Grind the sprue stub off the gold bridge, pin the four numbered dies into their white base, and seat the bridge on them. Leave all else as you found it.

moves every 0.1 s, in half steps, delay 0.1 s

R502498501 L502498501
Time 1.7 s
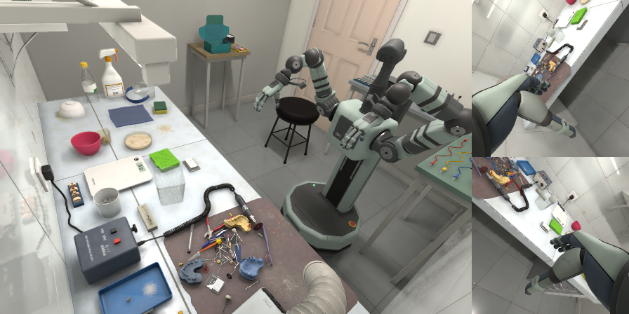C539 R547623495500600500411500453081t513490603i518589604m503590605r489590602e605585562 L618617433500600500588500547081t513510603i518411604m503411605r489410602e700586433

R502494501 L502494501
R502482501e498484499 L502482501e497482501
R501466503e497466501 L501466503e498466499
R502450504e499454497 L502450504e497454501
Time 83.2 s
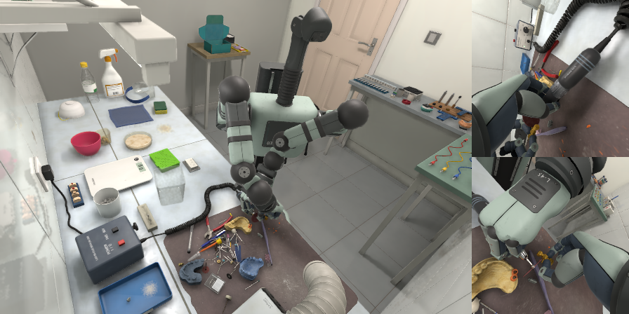C539 R543668381491600497583509556000t515528590i516545592m505537556r492535550e507574416 L533674391518593469588499548000t512465603i518455604m504460602r492464547e597582418

hold
hold
R501498503
hold
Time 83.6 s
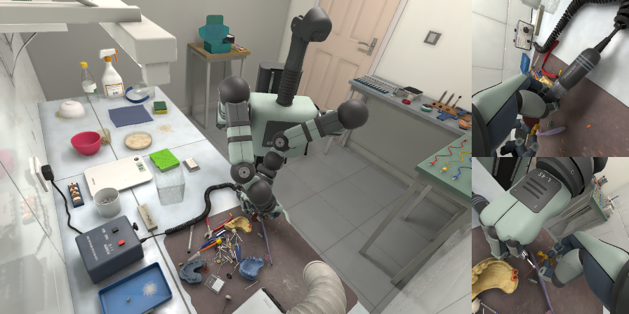C539 R543668381491600497583509556000t515528590i516545592m505537556r492535550e507574416 L533674391518593469588499548000t512465603i518455604m504460602r492464547e597582418

hold
hold
hold
hold
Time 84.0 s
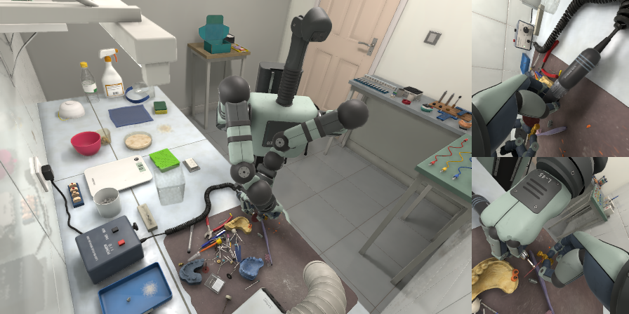C539 R543668381491600497583509556000t515528590i516545592m505537556r492535550e507573416 L533674391518593469588499548000t512465603i518455604m504460602r492464547e597582418

hold
hold
hold
hold
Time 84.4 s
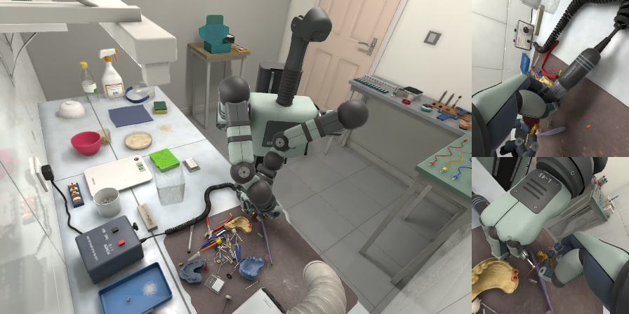C539 R543668381491600497583509556000t515528590i516545592m505537556r492535550e507573416 L533674391518593469588499548000t512465603i518455604m504460602r492464547e597582418

hold
hold
hold
hold
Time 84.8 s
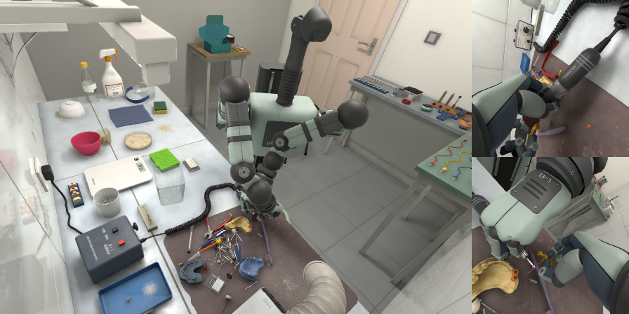C539 R543668381491600497583509556000t515528590i516545592m505537556r492535550e507573416 L533674391518593469588499548000t512465603i518455604m504460602r492464547e597582418

hold
hold
hold
hold
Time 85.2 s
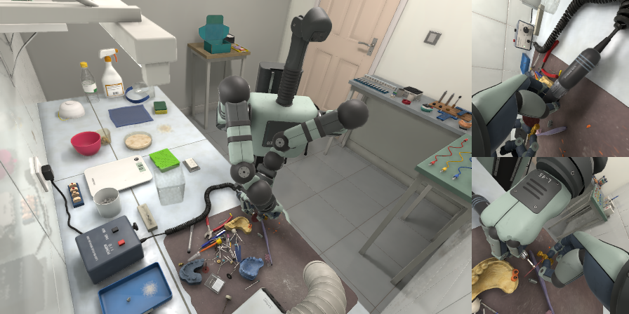C539 R543668381491600497583509556000t515528590i516545592m505537556r492535550e507573416 L533674391518593469588499548000t512465603i518455604m504460602r492464547e597582418

hold
hold
hold
hold
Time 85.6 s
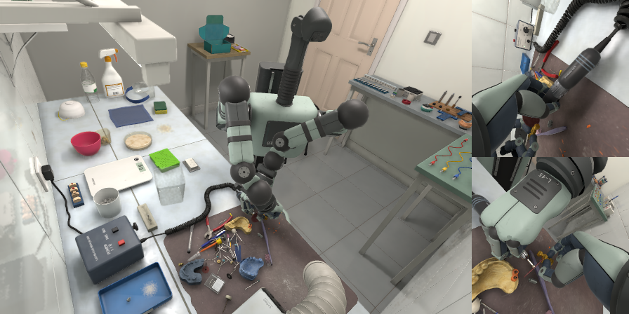C539 R543668381491600497583509556000t515528590i516545592m505537556r492535550e507573416 L533674391518593469588499548000t512465603i518455604m504460602r492464547e597582418

hold
R501498503
hold
hold
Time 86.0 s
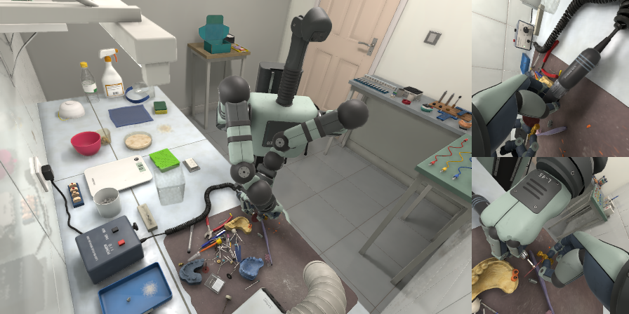C539 R543668381491600497583509556000t515528590i516545592m505537556r492535550e507573416 L533674391518593469588499548000t512465603i518455604m504460602r492464547e597582418

Ri500498500
hold
hold
R502500504t500503498 Lt499492497
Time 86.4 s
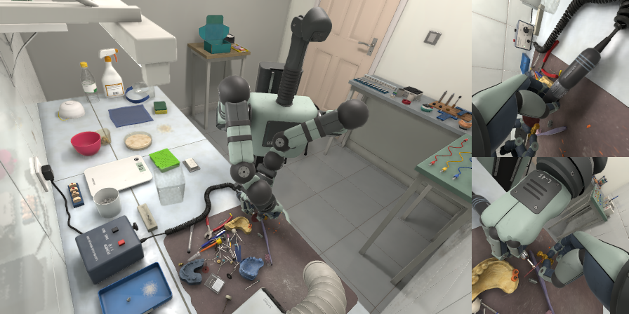C539 R543668381491600497583509556000t515528590i516545592m505537556r492535550e507573416 L533674391518593469588499548000t512465603i518455604m504460602r492464547e597582418

Rr500500499
hold
Ri501497498m500500499
hold
